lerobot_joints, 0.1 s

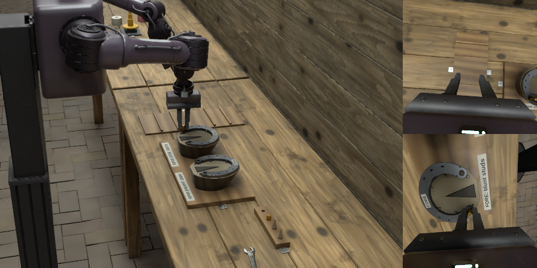R joints 81 -10 -104 72 -75 -5 88, 404 120 98, 0 -1 -100, -100 9 0, 12. L joints 76 85 -93 121 -54 -23 -62, 458 348 169, 43 -1 -90, 0 -100 1, 44. Torso joints 860. Camera -25 -1727 1029, 23 86 -45, 97 -25 2
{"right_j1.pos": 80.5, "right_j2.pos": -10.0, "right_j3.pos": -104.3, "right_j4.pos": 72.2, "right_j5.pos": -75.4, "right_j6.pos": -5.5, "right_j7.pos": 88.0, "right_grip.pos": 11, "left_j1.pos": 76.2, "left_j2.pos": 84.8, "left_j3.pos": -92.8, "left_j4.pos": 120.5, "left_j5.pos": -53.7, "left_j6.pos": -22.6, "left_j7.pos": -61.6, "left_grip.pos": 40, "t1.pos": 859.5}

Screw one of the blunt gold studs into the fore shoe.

{"right_j1.pos": 80.6, "right_j2.pos": -9.8, "right_j3.pos": -104.4, "right_j4.pos": 72.5, "right_j5.pos": -74.9, "right_j6.pos": -5.4, "right_j7.pos": 114.7, "right_grip.pos": 0, "left_j1.pos": 76.2, "left_j2.pos": 84.9, "left_j3.pos": -92.8, "left_j4.pos": 120.5, "left_j5.pos": -53.6, "left_j6.pos": -22.6, "left_j7.pos": -61.7, "left_grip.pos": 40, "t1.pos": 860.0}
